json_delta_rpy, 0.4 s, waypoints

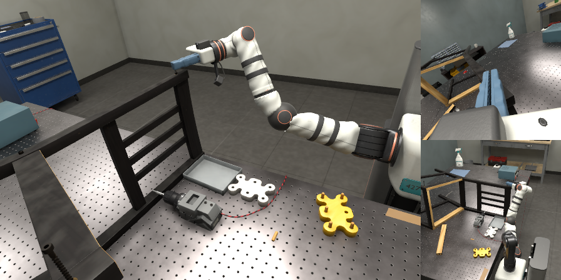R 250 -702 354, 84 -53 -7, -54 -83 -14, 3. Camera 876 -182 627, -68 -47 -56, -51 86 -10

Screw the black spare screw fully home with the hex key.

{"arm": {"position": {"x": 3.8, "y": 0.7, "z": -3.5}, "rotation": {"roll": 1.5, "pitch": 5.4, "yaw": -18.9}, "grip": 0.00}}
